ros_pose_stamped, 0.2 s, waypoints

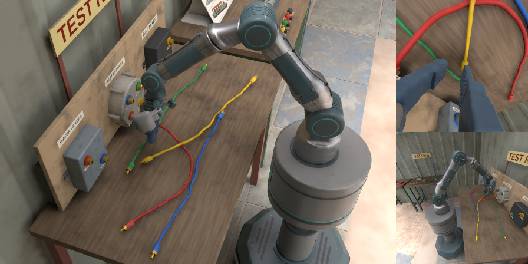R 584 188 89, 5 22 -98, -57 81 15, 29. Base. Camera 58 1132 1259, 24 -64 -73, -94 -34 0
pose: {position: {x: 0.5845, y: 0.1881, z: 0.0892}, orientation: {x: -0.297, y: 0.949, z: 0.096, w: 0.055}}
gripper: {position: 0.0288}
base: {forward: 0.0000, left: 0.0000, turn_left: 0.000}

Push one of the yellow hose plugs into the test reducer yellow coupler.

pose: {position: {x: 0.5807, y: 0.2109, z: 0.0694}, orientation: {x: -0.378, y: 0.917, z: 0.118, w: 0.058}}
base: {forward: 0.0001, left: 0.0000, turn_left: 0.000}
